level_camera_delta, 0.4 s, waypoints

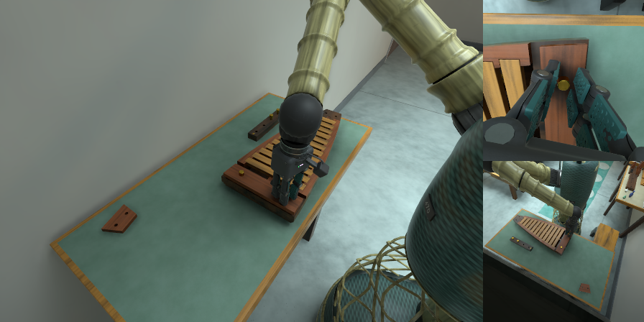R 111 510 449, -2 100 2, -80 -1 -60, 21. Base. Camera 587, 0 67 74, 100 0 0

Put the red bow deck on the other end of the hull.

R449477495499514501540 B500500500
